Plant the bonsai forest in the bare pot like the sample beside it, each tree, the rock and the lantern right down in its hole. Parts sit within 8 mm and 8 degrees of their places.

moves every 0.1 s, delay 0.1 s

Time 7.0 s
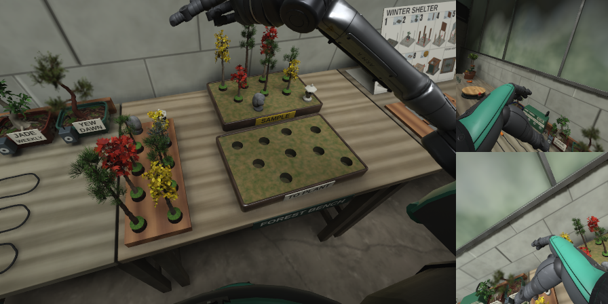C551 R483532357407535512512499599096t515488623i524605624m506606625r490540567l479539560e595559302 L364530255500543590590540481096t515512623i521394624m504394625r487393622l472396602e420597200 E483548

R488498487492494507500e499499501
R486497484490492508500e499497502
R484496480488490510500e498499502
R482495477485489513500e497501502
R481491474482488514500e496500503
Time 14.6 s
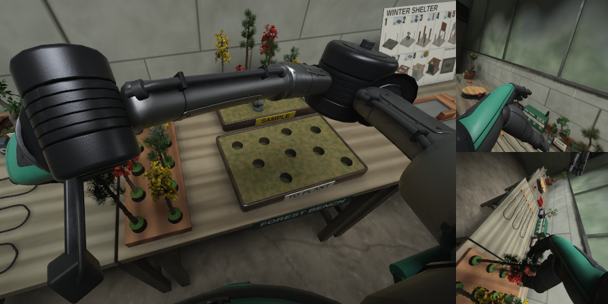C551 R452565293494584553401500489035t515520625i524572626m506569625r490540567l479539560e546543319 L364530255500543590590540481096t515512623i521394624m504394625r487393622l472396602e420597200 E483548

Ri500501500m500495500
Rm500495500
Rt500506499i500497499m500499499r500500499
Rt500511499i500495499m500499499r500500497l500500498
Rt501513498i499494499m500497498l501500497
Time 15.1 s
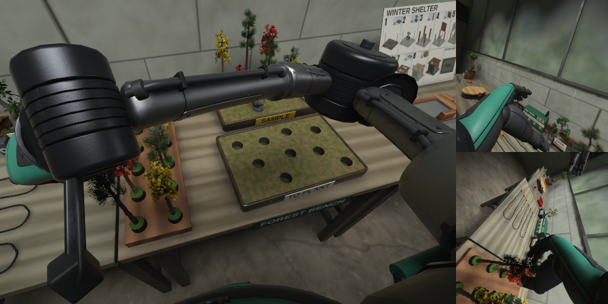C551 R452565293494584553401500489034t515519624i524571625m506565626r490540566l479539560e546543319 L364530255500543590590540481096t515512623i521394624m504394625r487393622l472396602e420597200 E483548

Rm500495498r500500497
Rt501511498i499493499m500494498r500500497l501501497
Rr500500497
Rm500494498r500500497l500500498
Rt501512498r500500497l500500498
R500498500m500494498l500500498
R500491500r500501497l500501498
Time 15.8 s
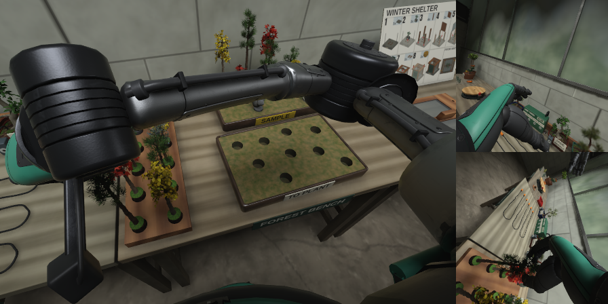C551 R452565293494584553401500489032t515521624i524570625m506566625r490540560l479540554e546543319 L364530255500543590590540481096t515512623i521394624m504394625r487393622l472396602e420597200 E483548

R500483500
R500477500
R500473500r499501499l500501498
R500465501
R500456503
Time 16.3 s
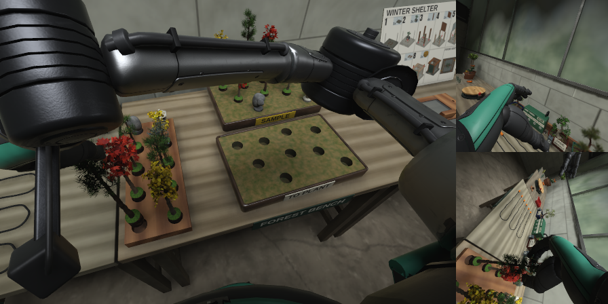C551 R452555293494584553401500489032t515521624i524570625m506566625r490541557l478541552e544539319 L364530255500543590590540481096t515512623i521394624m504394625r487393622l472396602e420597200 E483548

R502451506r500502499
R504448508e500464499
R507448510e509458499
R511449513500501500500
R517452517
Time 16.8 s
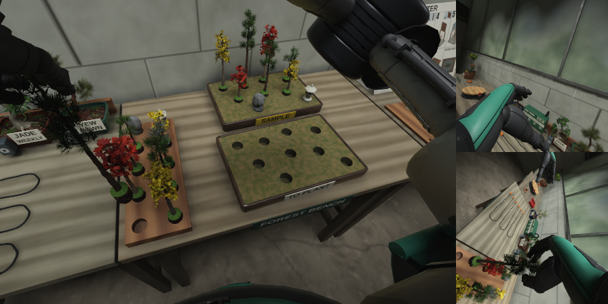C551 R453529297494584553401500489032t515521624i524570625m506566625r490543556l478542551e543522319 L364530255500543590590540481096t515512623i521394624m504394625r487393622l472396602e420597200 E483548

R523455520500501500500
R529462523500502500500
R534467525
R538474527500502500500
R541482528500503499500
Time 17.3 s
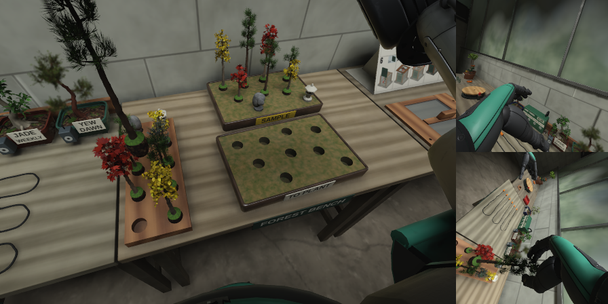C551 R466507308495585553400500491032t515521624i524570625m506566625r490543556l478542551e552514318 L364529254500543590590540481096t515512623i521394624m504394625r487393622l472396602e420597200 E483548

R543490530500503499500
R544496530500502500500
R544503530500502500500
R543509529501502499500
R542514529501502499500
